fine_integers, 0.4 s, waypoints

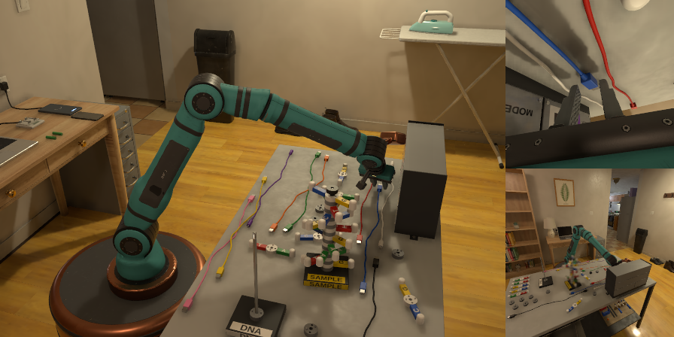R 869 345 26, 15 54 -83, -97 25 -1, 29. Base. Camera 917 -1152 897, -29 82 -49, 95 32 -2
86944,34542,2626,-16057,20697,4817,2900,0,0,0

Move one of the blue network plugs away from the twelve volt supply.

87012,34655,1614,-16074,20855,4861,0,0,-5,-2
